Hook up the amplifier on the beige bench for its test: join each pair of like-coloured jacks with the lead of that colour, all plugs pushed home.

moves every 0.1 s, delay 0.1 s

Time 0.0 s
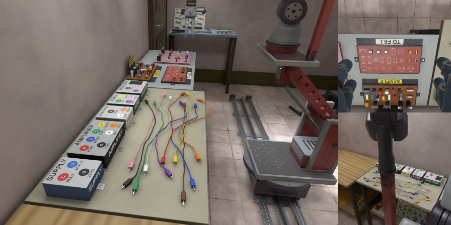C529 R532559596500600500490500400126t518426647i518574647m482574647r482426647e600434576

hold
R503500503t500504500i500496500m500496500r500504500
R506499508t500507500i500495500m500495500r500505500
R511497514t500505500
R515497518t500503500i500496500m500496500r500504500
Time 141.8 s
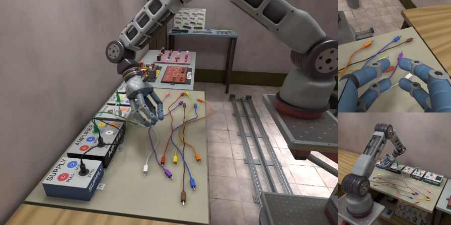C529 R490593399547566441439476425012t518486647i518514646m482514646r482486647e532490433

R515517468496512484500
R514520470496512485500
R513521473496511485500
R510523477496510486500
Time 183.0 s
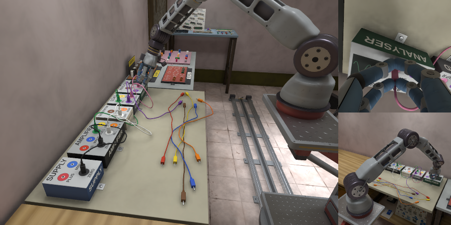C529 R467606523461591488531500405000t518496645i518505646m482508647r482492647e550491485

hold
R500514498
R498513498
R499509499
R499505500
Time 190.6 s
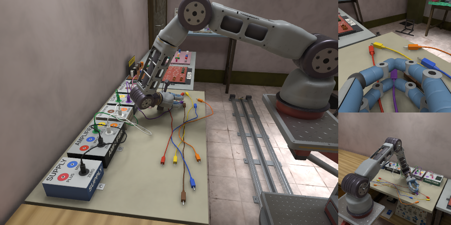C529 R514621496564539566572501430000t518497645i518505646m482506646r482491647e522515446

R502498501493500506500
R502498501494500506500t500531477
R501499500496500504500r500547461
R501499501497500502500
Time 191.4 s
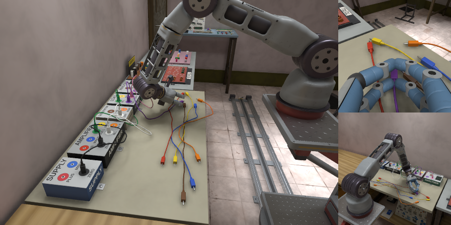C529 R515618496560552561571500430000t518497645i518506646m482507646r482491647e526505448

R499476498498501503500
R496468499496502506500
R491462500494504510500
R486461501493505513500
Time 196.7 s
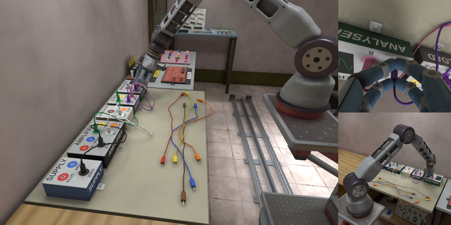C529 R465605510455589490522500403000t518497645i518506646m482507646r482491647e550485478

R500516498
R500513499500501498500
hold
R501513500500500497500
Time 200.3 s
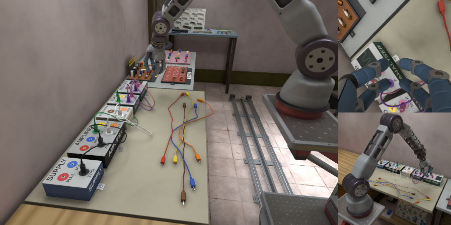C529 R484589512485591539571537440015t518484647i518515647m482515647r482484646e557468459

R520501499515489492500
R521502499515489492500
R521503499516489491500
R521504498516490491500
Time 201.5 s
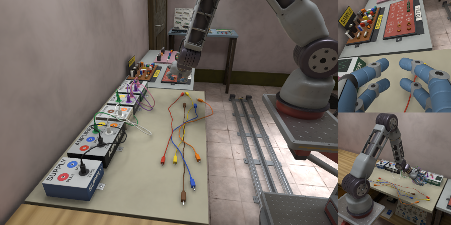C529 R514596510484556581597524502015t518484647i518515647m482516647r482484646e551470451

R533517495515489492500
R536520494515490491500
R537522494514490491500
R536523494513491493500
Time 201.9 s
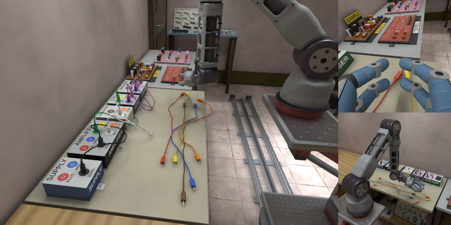C529 R528603508477541588597510520015t518484647i518515647m482516647r482484646e540483453

R533522495511492494500
R526520496508494495500
R520515497506496497500
R511509498
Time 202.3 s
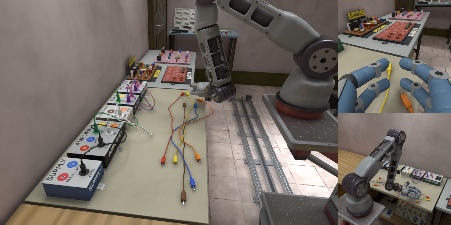C529 R539611507471532590595501530015t518484647i518515647m482516647r482484646e530500457

hold
R501500500500500499500
hold
hold
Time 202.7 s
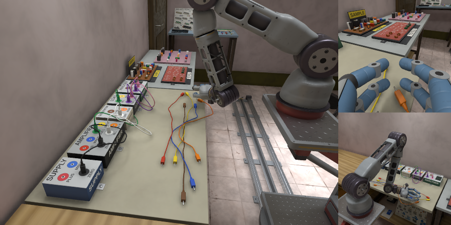C529 R540612506471531590595500531015t518484647i518515647m482516647r482484646e529502458

R500500501
R500500502
R500500503 B500502500
R500500505 B500505500
R501500506 B500507500
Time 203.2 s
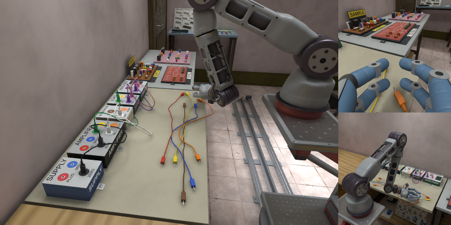C529 R540612507471531590595500531015t518484647i518515647m482516647r482484646e530502458

R501500508 B500509500
R501500510 B500510500
R501500512 B500512500
R502500513 B500513500
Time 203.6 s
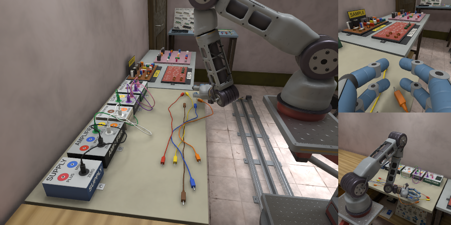C529 R540612507471531590595500531015t518484647i518515647m482516647r482484646e531502460

R502500514 B500514500
R502500515 B500515500
R502500516 B500516500
R502500516 B500517500
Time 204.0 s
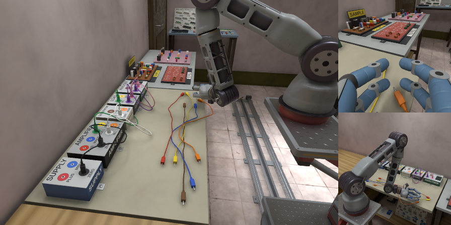C529 R540612507471531590595500531015t518484647i518515647m482516647r482484646e534501461

R502500516 B501517500
R502500517 B501517500
R502500517 B500517500
R503499516 B500517500
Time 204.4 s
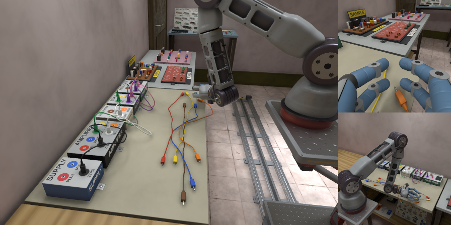C529 R540612507471531590595500531015t518484647i518515647m482516647r482484646e538501462

R502500516 B500517500
R502500515 B500516500
R502500514 B500515500
R501501513 B500513500
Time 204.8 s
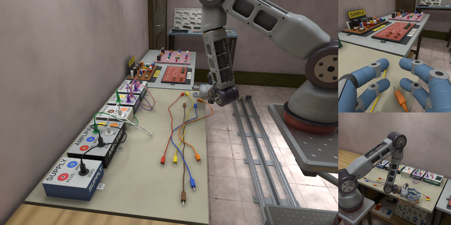C529 R540612506471531591595500531015t518484647i518515647m482516647r482484646e541500461

R502500512 B500512500
R501500510 B500510500
R501500508 B500509500
R501500506 B500507500
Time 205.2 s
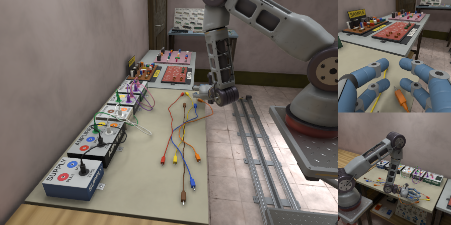C529 R540611506471531591595500531015t518484647i518515647m482516647r482484646e544499460

R501500504 B500505500
R501500503 B500503500
hold
hold
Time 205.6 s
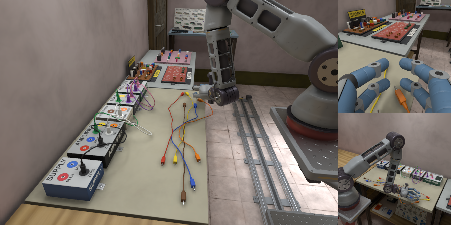C529 R540612506471531591595500531015t518484647i518515647m482516647r482484646e544499460

R501500500
R504502497500499500500
R508505495500498500500
R511508494500496500500
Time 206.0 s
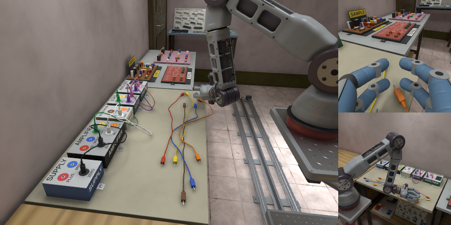C529 R542613505470531590595500532015t518484647i518515647m482516647r482484646e544501461

R511509494500494500500
R510511495500494500500
R507512496500495501500
R504513498500497501500
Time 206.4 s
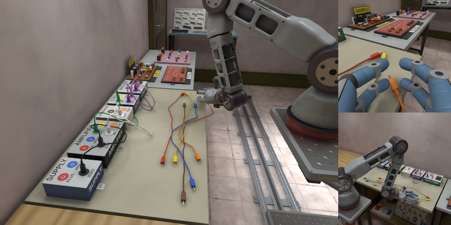C529 R545617503463531588592500539015t518484647i518515647m482516647r482484646e546508468

R502512499
R501510500
R501508500
hold
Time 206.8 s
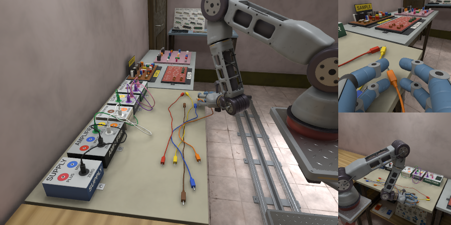C529 R546621503462531587592500540015t518484647i518515647m482516647r482484646e546513470

hold
Rt500503500i500498500m500498500r500501501
Rt500506500i500495500m500495500r500504501
Ri500495500
Rt500506500i500494500m500494500r500506500
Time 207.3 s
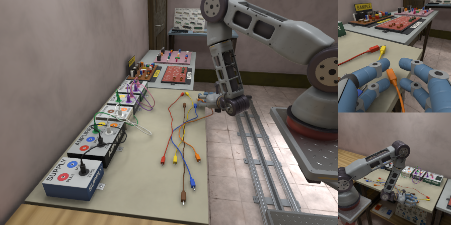C529 R546621502462531587592500540008t518488647i518513647m482515647r482485647e546513470

Rt500506500i500494500m500493499r500507499
Rt500506500i500494500m500492499r500508499
Rm500492499r500508499
Rt500502499m500492499r500508499
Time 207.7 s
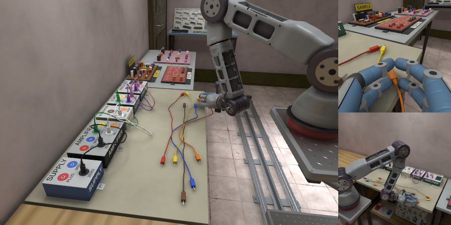C529 R546621502462531587592500540000t518494648i518508648m482512648r482488648e546513470

Rt500505498i500493497m500493497r500507497
Rt500505497m500493496r500507496
Rt500506498i500492497m500492496r500508496
Rt500518490i500475486m500475486r500525486
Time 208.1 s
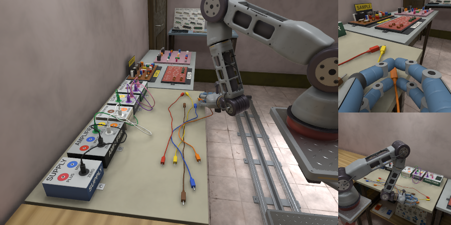C529 R546621503462531587592500540000t518495647i518507647m482510647r482490647e546513470

R500501500499500499500t500529481i500460470m500459471r500540472
R499499500496500498500t500535474i500453459m500453461r500546461
R499497501492500497500
R499497502491500496500r500546462
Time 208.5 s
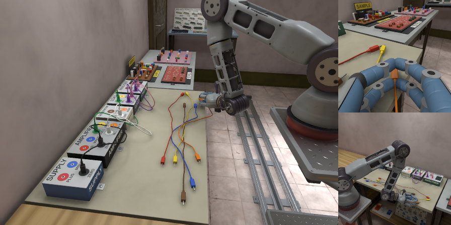C529 R546621503462534586592500540000t518497646i518506647m482508647r482492646e548509470

R500498502492500496500
hold
R500499500497500499500
R499498500497500499500
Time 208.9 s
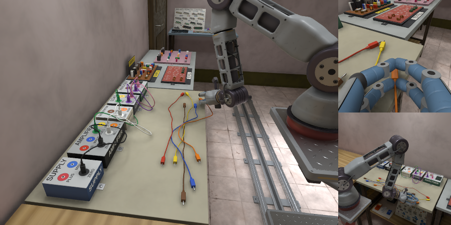C529 R546621503464543583592500540000t518497646i518506647m482508647r482492646e550502469

R499494500497500499500
R499489499
R499484497499500500500
R495477493497502501500
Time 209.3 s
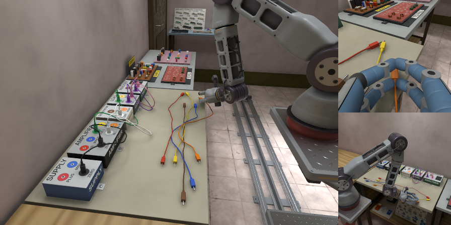C529 R545618503465546581592500540000t518497646i518506647m482508647r482492646e553495466

R489470489494505502500
R481465484491508504500
R474465480488510505500
R467468477486512505500
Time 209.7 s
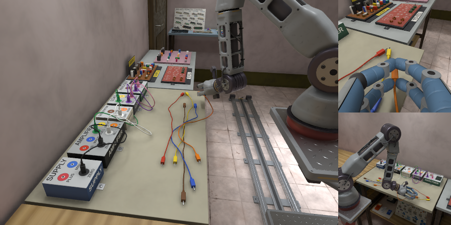C529 R540605498469552579594507532000t518497646i518506647m482508647r482492646e556475448

R464472476485513506500
R463477476485513506500
R463480477485512506500
R462483477484512506500
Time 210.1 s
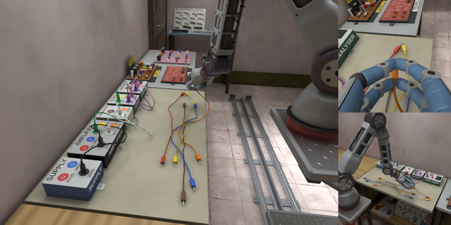C529 R526595488477566572597520512000t518497646i518506647m482508647r482492646e562461430

R463484478484512506500
R463487480485513506500
R464489481485513506500
R464491481485513506500
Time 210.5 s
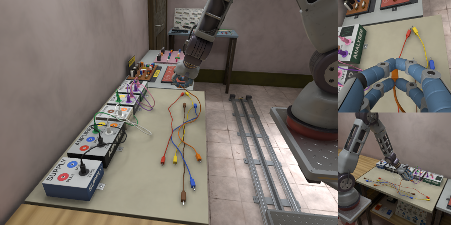C529 R511589479483578560595528490000t518497646i518506647m482508647r482492646e564458422

R466492482485512506500
R466495483484512506500
R468495484484513506500
R468496485485513506500
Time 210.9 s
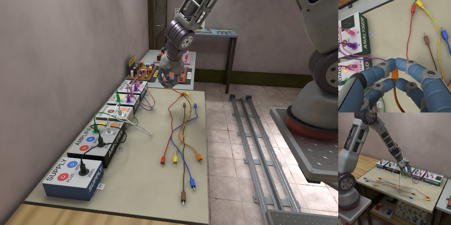C529 R496586471485588545589532468000t518497646i518506647m482508647r482492646e562459421

R469498486485512506500
R470500487485512506500
R471500488484513506500
R471500489484513506500
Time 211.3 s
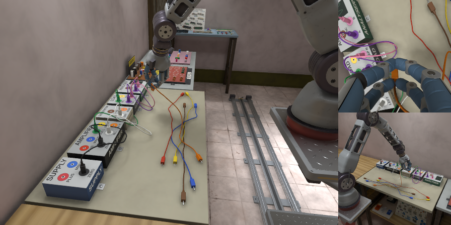C529 R484585465484594529579530447000t518497646i518506647m482508647r482492646e558462423

R472501490485512506500
R474503491485512507500
R475504493485513507500
R476505495485513506500
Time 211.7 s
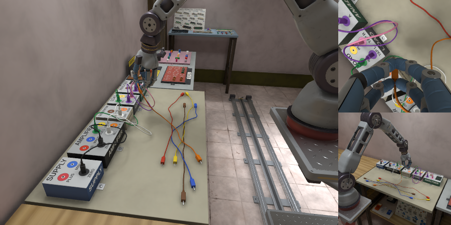C529 R472586461479597511566523428000t518497646i518506647m482508647r482492646e553466426

R476505496485512506500
R478507498485512506500
R480507500485512506500
R483508501487511506500
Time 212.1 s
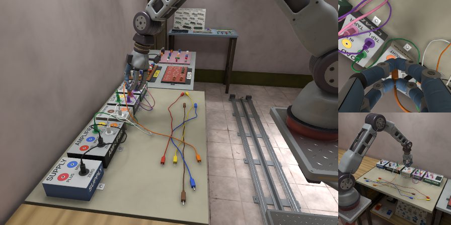C529 R463589459472596496550511414000t518497646i518506647m482508647r482492646e549472431

R485507503489509505500
R487507504492506504500
R489507505495504502500
hold
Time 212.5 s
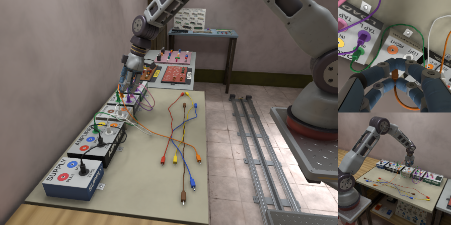C529 R457592460465593486540501408000t518497646i518506647m482508647r482492646e546477435

R498501501
R500500500
hold
hold
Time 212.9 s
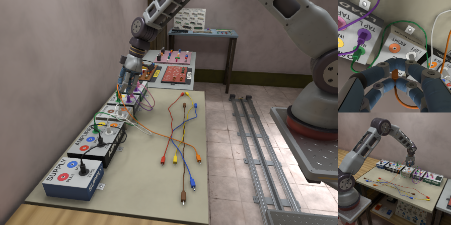C529 R455592460465592485539500408000t518497646i518506647m482508647r482492646e545478436

R503504501
R506508502
R507513503
R505515502
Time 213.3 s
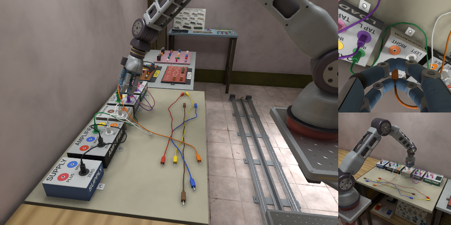C529 R457594461465592485539500408000t518497646i518506647m482508647r482492646e545478437

R503515501
R503513501
R502511501
R501509500
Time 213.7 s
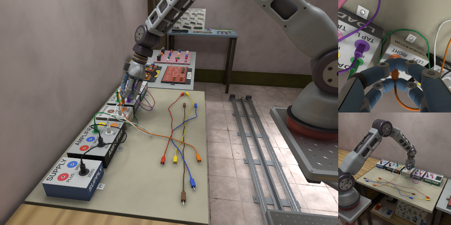C529 R458600462465592485539500408000t518497646i518506647m482508647r482492646e544481438

R500507499
R500506500
R499507500
R499507500
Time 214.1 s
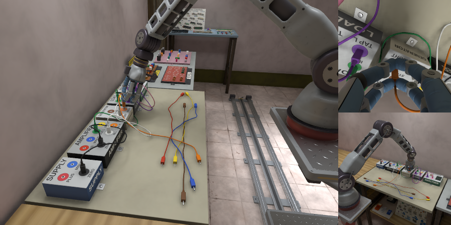C529 R458603461465592485539500408000t518497646i518506647m482508647r482492646e543482438

R500506500
hold
hold
hold
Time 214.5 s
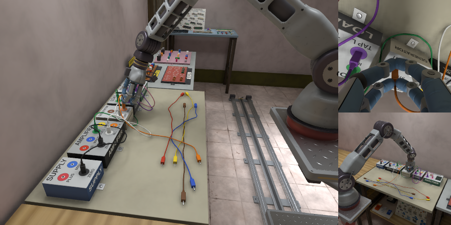C529 R458604461464592485539500408000t518497646i518506647m482508647r482492646e543483439

R500504500
R500507499
R499510499
R500512499
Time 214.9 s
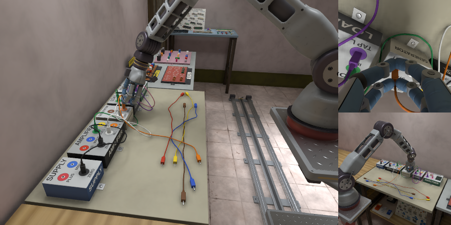C529 R458605461464592485539500408000t518497646i518506647m482508646r482492646e542483439

R500513499
R500512499
R500512499
R500513500
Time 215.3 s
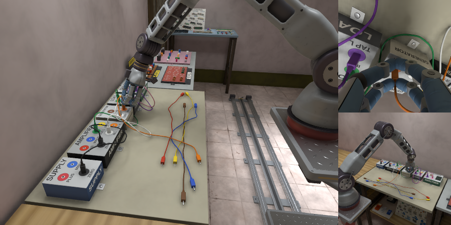C529 R458606461463592485539501408000t518497646i518506647m482508646r482492646e542484439

R501513500
R502513501
R502513500
R502513499
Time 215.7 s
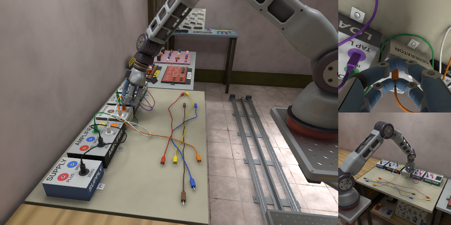C529 R458606461463592485539501408000t518497646i518506647m482508646r482492646e542484439

R500513498
R499513499
R499509499
R500505500
R500504500
hold
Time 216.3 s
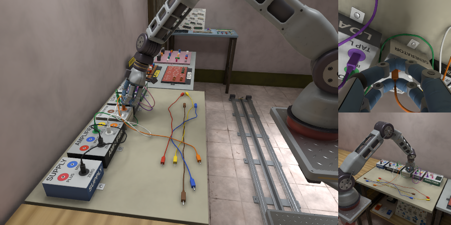C529 R458606461464592485539500408000t518497646i518506647m482508646r482492646e542484439

hold
R500503500t500529479i500457465m500457467r500542467
R500502500t500513490i500475483m500475484r500524484
Rt500493499i500501497m500500498r500500498
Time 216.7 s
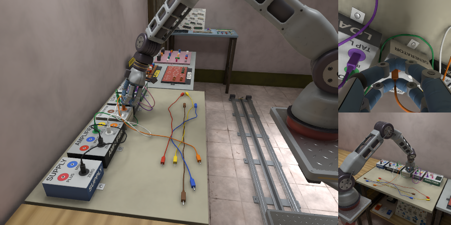C529 R458606461464592485539500408000t518497646i518506647m482508646r482492646e542484439

R500501500t500485501i500512500m500510500r500490500
R500500500m500511501r500488501
R500497500m500511501r500489501
R501489500m500504501r500496501
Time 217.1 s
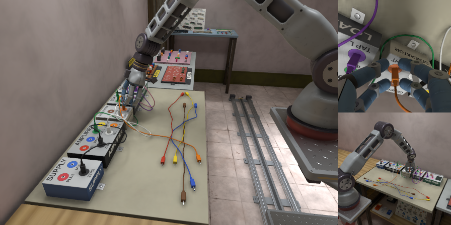C529 R458606461465592485539500408018t518483647i518516646m482518646r482482646e542484439

R503482500500501500500
R505481499498503497500m500498500
R507483497495506492500r500501500
R509484495494509488500
